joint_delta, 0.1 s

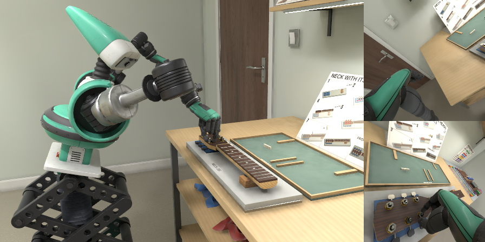R joints 140 47 -112 131 77 -99 124, 471 -172 67, 0 0 -100, 70 -71 0, 6, tips 13 31 124, 16 59 126, 7 45 62, -11 43 56, -22 42 51. L joints 112 76 -46 136 92 -104 58, 403 230 224, 0 0 -100, -100 0 0, 96, tips 15 12 123, 21 -106 124, 4 -106 125, -13 -107 122, -28 -104 102. Torso joints 114. Base. Camera 87 -1277 432, 24 94 -25, 97 -26 -5

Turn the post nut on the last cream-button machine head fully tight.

R513502512495515494485501t501499500i500502500m500500500r500500500l500500500 L501500501500501499500500 B500500500
